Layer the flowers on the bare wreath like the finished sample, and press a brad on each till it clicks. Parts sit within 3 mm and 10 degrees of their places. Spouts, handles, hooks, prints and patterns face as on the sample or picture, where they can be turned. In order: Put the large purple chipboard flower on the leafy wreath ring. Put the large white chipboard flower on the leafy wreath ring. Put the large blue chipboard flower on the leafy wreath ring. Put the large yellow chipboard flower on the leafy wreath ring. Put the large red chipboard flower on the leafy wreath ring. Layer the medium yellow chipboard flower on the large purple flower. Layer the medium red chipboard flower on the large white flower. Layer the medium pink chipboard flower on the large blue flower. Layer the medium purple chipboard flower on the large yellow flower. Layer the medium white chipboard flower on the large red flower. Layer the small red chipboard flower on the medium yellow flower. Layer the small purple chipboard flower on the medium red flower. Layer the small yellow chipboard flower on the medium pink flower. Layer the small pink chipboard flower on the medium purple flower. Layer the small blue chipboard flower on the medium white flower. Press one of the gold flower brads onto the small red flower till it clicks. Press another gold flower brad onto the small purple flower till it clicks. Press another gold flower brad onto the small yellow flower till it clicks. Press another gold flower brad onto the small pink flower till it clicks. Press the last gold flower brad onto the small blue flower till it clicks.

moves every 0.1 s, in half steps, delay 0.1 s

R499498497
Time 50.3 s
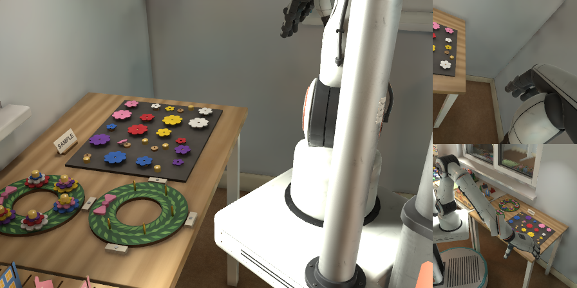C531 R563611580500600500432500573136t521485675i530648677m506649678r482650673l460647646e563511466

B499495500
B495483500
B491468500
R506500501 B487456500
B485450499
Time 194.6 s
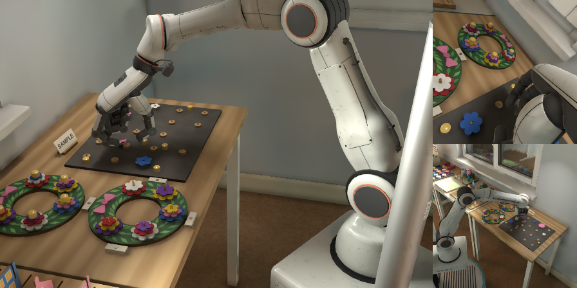C531 R442658517510599495405508469024t524535655i524598656m508561605r486557594l470555584e546563472

R474508549497464498500
R471514550497466498500
R475518548497470501500
R483520534497480501500
R490518522500490500500
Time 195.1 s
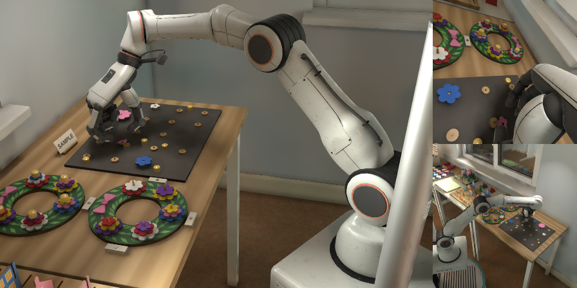C531 R435661530512599496420507441024t524535655i524598656m508561605r486557594l470555584e530582488

hold
R500500500500500500500
R503498499500500500500
hold
R503500499t500505500i500496500
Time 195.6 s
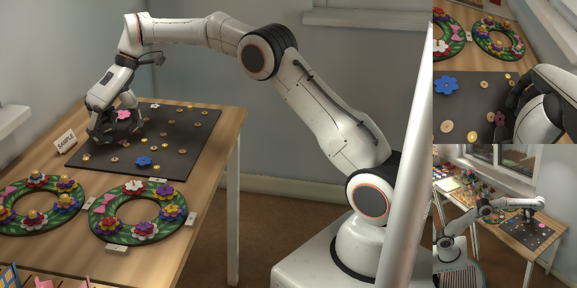C531 R434664532512599496422507438024t524535655i524598656m508561605r486557594l470555584e527588491

R504506498498500499500t500506500i500495500
R504514498
R504516498i500495500
R504512498t500501500i500495500
R503504499499500502500t500501500
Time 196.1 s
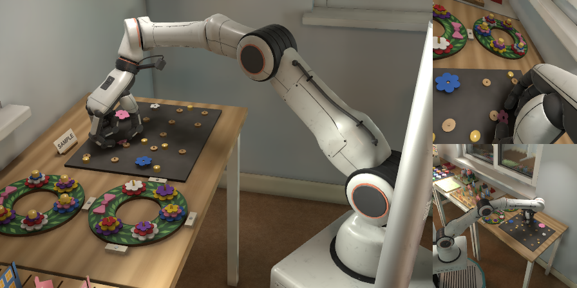C531 R434667532513599495422507438015t524541655i524592657m508561605r486557594l470555584e526588492

Rt501502500i501495500
Rt501503500i501495500
Rt500504500i501495500
Rt500499500i500499500
Rt500501499i500498499m500501499r500501498l500500499
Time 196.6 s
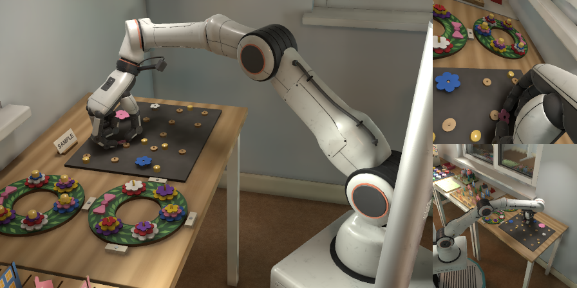C531 R434667532512599495422507438010t524543655i525587657m508561605r486557594l470555584e526588492

Rm501501497r500500496l501501497
Rt500503499i500497499m501500496r500500496l501501496
R503496499m500500496r500500496
R503494499m500500496r500501497l500501497
R503490499r499501497
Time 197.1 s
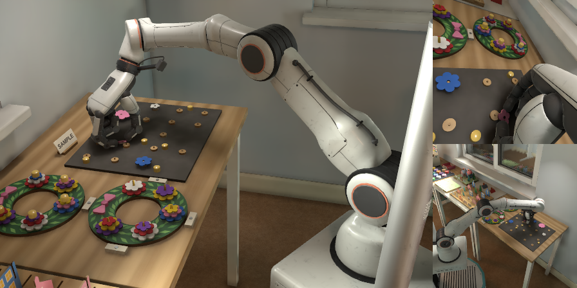C531 R434667532512599495422507438010t524543655i525586657m509562600r486557589l470556580e526588492

R500486500
R500484500
R503484499
R503484499
R503486499
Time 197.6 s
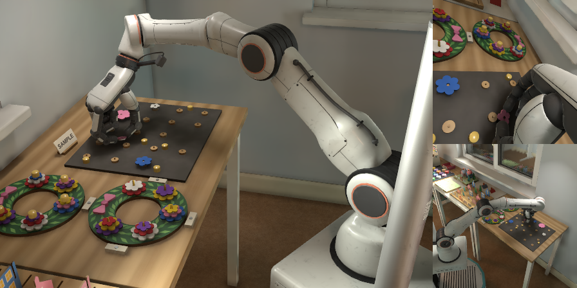C531 R434664532512599495422507438010t524543655i525586657m509562598r486558587l470557579e527588492

hold
hold
hold
R504490498
R507480492
R516472477503504499500
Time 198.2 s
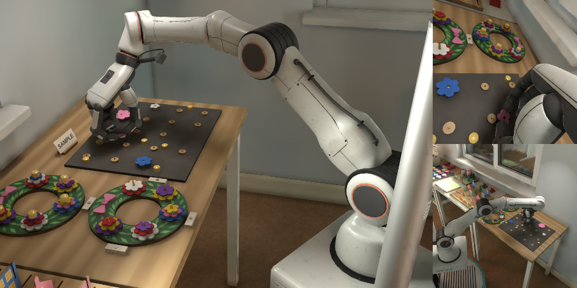C531 R435662531512599495422507438010t524543655i525586657m509562598r486558587l470557579e527587491

R527468462504506500500
R536468447508510502500
R543474435512514503500
R549480424514516504500
R553484422514516504500
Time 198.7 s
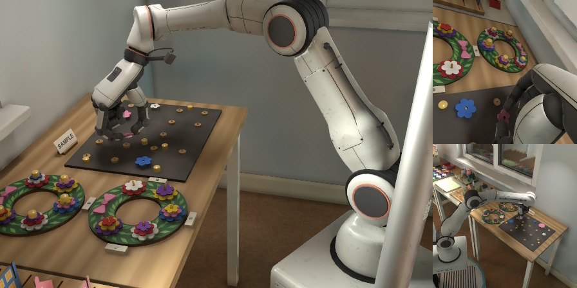C531 R443655519511599502416510447010t524543655i525586657m509562598r486558587l469557579e538570479

R557488415514518504500
R559492411515518502500
R562496406515520502500
R563500405515520502500
R560506410514518504500
